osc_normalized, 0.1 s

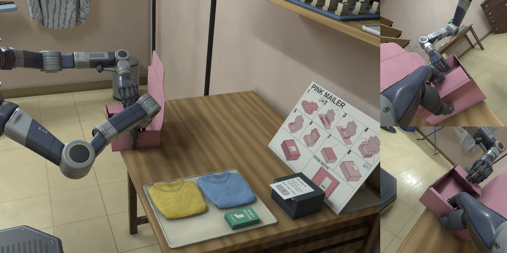R 546 -90 806, 0 0 -100, -5 100 0, 2, tips 18 43 123, 21 61 125, 4 59 124, -13 57 120, -27 59 109. L 572 133 852, -5 -42 -91, 10 90 -42, 68, tips 15 -5 124, 21 -88 126, 4 -89 126, -13 -89 122, -28 -88 109. Base. Camera 223 -1327 1596, 36 80 -49, 92 -38 5

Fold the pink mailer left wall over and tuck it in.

[0.000, 0.000, 0.000, 0.000, 0.000, 0.000, 1.00, 0.000, 0.000, 0.000, 0.000, 0.000, 0.000, 0.000, 0.000, 0.000, 0.000, 0.000, 0.000, 0.000, 0.000, 0.000, -0.007, 0.003, -0.019, 0.104, -0.016, -0.001, -0.41, 0.000, 0.000, 0.000, 0.000, 0.000, 0.000, 0.000, 0.000, 0.000, 0.000, 0.000, 0.000, 0.000, 0.000, 0.000, 0.000, 0.000, 0.000]
